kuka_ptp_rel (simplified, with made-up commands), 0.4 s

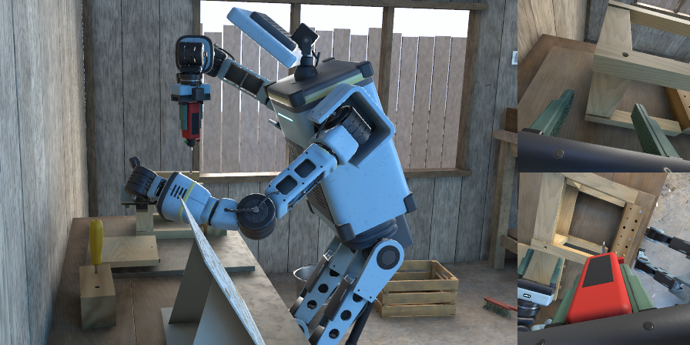R joints 142 23 -94 101 -63 94 -43, 426 -66 1147, 0 -2 -100, -87 -50 2, 42. L joints 69 16 -34 74 91 -78 -64, 573 25 934, -4 -88 -48, -100 5 -1, 74. Torso joints 441. Base. Camera 626 1808 1405, -21 -96 -21, -98 21 2

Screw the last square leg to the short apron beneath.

R: PTP_REL {A1 -0.14, A2 -12.64, A3 -0.68, A4 -30.06, A5 -1.40, A6 7.37, A7 -15.74}
R: GRIP(29.6)
L: PTP_REL {A1 0.22, A2 0.01, A3 0.03, A4 0.14, A5 -0.01, A6 -0.07, A7 0.20}
SET_torso({t1 -1.2})
